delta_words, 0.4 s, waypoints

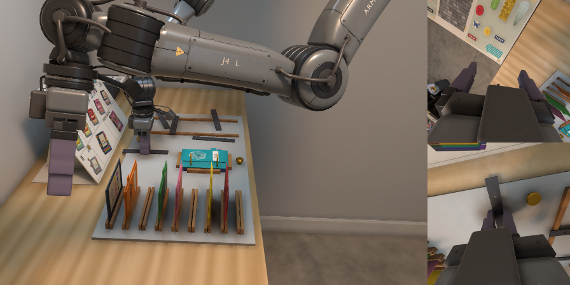R -199 656 1142, 0 100 0, 0 0 100, 21. L -201 319 472, -11 93 -36, -30 31 90, 94. Base. Camera 1496, 2 48 88, 100 -4 0

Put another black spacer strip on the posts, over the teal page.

R right 1 up 8 near 1 close 21 L right 0 B500500500
